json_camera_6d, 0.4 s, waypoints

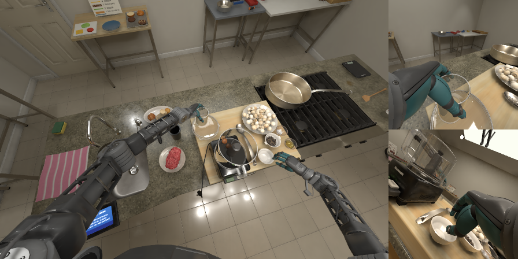R 495 188 781, -36 -2 93, -55 -80 -23, 26, tips 15 26 124, 21 67 125, 4 68 125, -12 68 122. L 57 -103 879, 61 37 70, -7 91 -42, 86, tips 15 4 125, 21 -98 126, 4 -96 125, -13 -94 121. Base. Camera 1851, 0 -42 -91
{"right": {"position": [0.495, 0.188, 0.781], "rotation": [-0.756, 0.594, -0.276, -0.547, -0.804, -0.233], "gripper": 0.026, "thumb": [0.015, 0.026, 0.124], "index": [0.021, 0.067, 0.125], "middle": [0.004, 0.068, 0.125], "ring": [-0.012, 0.068, 0.122]}, "left": {"position": [0.057, -0.103, 0.879], "rotation": [0.790, -0.205, -0.578, -0.070, 0.906, -0.418], "gripper": 0.086, "thumb": [0.015, 0.004, 0.125], "index": [0.021, -0.098, 0.126], "middle": [0.004, -0.096, 0.125], "ring": [-0.013, -0.094, 0.121]}, "base": [0.000, 0.000, 0.000]}

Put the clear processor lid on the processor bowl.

{"right": {"position": [0.495, 0.188, 0.782], "rotation": [-0.755, 0.591, -0.284, -0.545, -0.806, -0.229], "gripper": 0.026, "thumb": [0.015, 0.025, 0.124], "index": [0.021, 0.068, 0.125], "middle": [0.004, 0.068, 0.125], "ring": [-0.012, 0.068, 0.121]}, "left": {"position": [0.058, -0.116, 0.852], "rotation": [0.788, -0.208, -0.579, -0.067, 0.906, -0.418], "gripper": 0.071, "thumb": [0.016, -0.023, 0.128], "index": [0.021, -0.082, 0.128], "middle": [0.004, -0.084, 0.125], "ring": [-0.013, -0.090, 0.122]}, "base": [0.000, 0.000, 0.000]}
